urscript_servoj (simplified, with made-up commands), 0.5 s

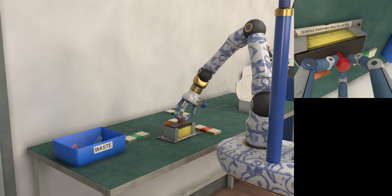R joints 51 24 43 122 24 30 -87, 494 16 916, 28 42 -87, 49 71 50, 19, tips 0 -17 145, 16 9 145, -15 9 146. Torso joints 491. Base. Camera -591 1356 1387, 68 -70 -21, -71 -70 -1
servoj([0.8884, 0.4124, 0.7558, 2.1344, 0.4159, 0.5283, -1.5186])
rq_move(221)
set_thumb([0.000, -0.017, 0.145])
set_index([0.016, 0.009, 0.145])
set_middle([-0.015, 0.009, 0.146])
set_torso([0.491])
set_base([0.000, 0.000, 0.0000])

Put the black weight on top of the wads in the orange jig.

servoj([0.8813, 0.4377, 0.7486, 2.1414, 0.4083, 0.4994, -1.5254])
rq_move(217)
set_thumb([0.000, -0.018, 0.145])
set_index([0.018, 0.010, 0.145])
set_middle([-0.016, 0.009, 0.146])
